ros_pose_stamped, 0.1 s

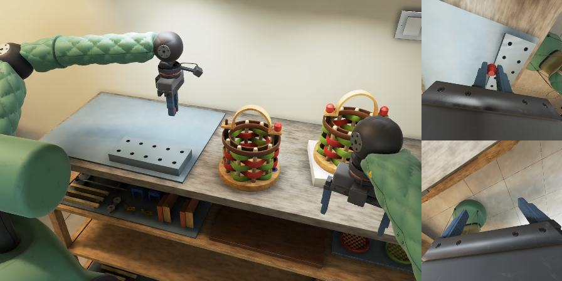R 524 -486 138, 0 0 -100, 0 -100 0, 110. L 677 115 161, 0 0 -100, -96 -29 0, 20. Camera -93 -517 718, 70 44 -57, 53 -85 -1
right_pose: {position: {x: 0.5245, y: -0.4864, z: 0.1380}, orientation: {x: 1.000, y: 0.000, z: -0.001, w: 0.000}}
right_gripper: {position: 0.1100}
left_pose: {position: {x: 0.6773, y: 0.1153, z: 0.1609}, orientation: {x: -0.802, y: 0.597, z: 0.001, w: 0.001}}
left_gripper: {position: 0.0203}

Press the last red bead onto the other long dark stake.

right_pose: {position: {x: 0.5247, y: -0.4864, z: 0.1380}, orientation: {x: 1.000, y: 0.000, z: -0.001, w: 0.000}}
left_pose: {position: {x: 0.6779, y: 0.0604, z: 0.1838}, orientation: {x: -0.804, y: 0.594, z: 0.001, w: 0.001}}
left_gripper: {position: 0.0000}
